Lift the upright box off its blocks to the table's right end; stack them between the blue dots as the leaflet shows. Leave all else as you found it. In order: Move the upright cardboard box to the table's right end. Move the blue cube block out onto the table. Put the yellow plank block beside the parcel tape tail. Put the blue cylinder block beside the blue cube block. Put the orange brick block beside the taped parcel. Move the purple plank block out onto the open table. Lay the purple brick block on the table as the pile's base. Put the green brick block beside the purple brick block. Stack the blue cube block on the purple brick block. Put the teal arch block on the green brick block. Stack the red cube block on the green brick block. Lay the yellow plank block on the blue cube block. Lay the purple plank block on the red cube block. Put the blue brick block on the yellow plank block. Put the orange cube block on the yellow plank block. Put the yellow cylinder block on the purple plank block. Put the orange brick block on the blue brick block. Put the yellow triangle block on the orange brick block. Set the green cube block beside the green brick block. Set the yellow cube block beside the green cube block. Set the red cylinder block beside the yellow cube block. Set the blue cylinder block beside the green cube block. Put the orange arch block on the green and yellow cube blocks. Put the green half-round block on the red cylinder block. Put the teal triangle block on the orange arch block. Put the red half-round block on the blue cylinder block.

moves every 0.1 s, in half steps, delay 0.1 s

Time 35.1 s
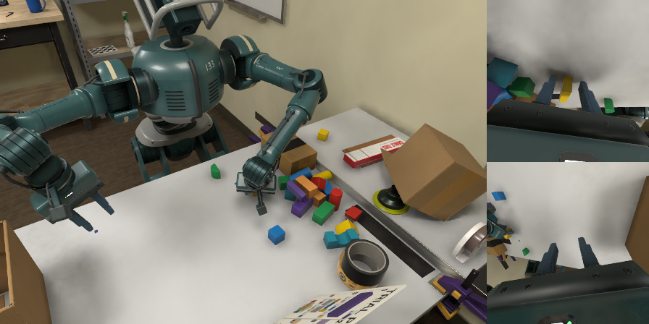C539 R424630364523595520428531438040e360603402 L507682437502585552400498507044e545605466

L500452478499498502500
L502422477499494502500
L511404484499484504500e512452518
L527398499496466512500e543452547
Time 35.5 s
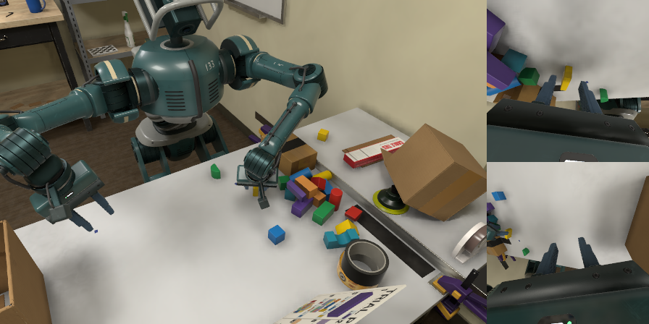C539 R424630364523595520428531438040e360603402 L508670433499586551400497504044e545601466

L549410517493450517500e574462580
L579442533494440520500e589482603
L596474540494440520500
L607492542494440520500
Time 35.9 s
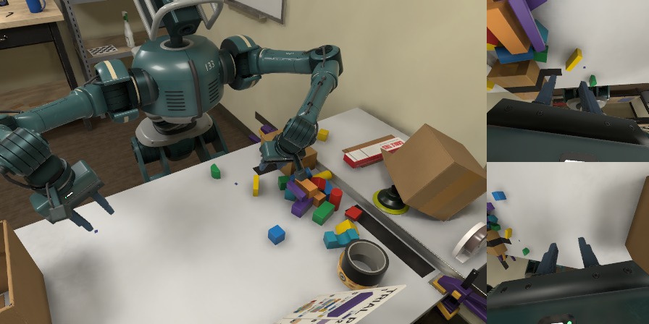C539 R424630364523595520428531438040e360603402 L523655438468586540408483464044e563594487

L608496541494442520500
L611498540495442518500e547522618
L610500537495442518500e533520610
L611498536494440520500e523522604
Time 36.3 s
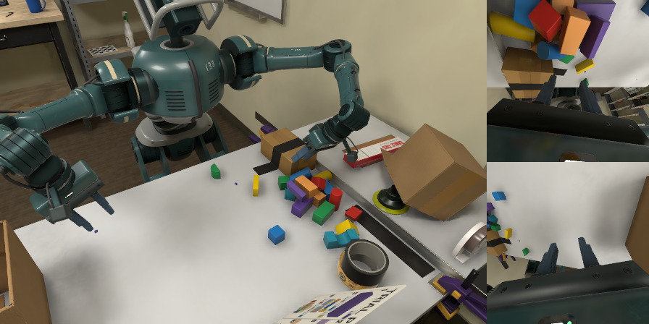C539 R424630364523595520428531438040e360603402 L543654445447582521430471434044e572597506

L604502533494438520500
L579510523494438520500
L544520511496446517500
L506530499496468509500
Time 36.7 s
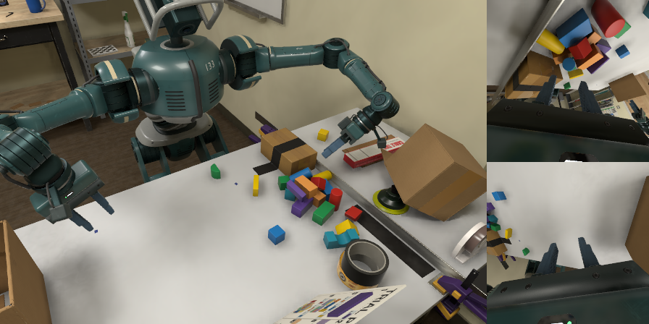C539 R424630364523595520428531438040e360603402 L562655451433573489470460413044e576603527

L482530495498488503500
L485518494
L494506498
hold
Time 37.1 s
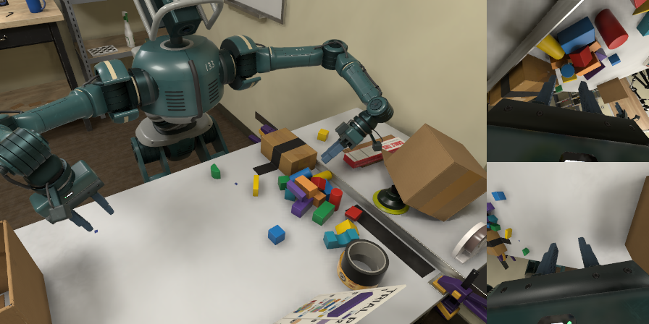C539 R424630364523595520428531438040e360603402 L560660451432571482480458412044e576606532

hold
L485518494
L466536489502502501500
L457546488
L459544489e500504486
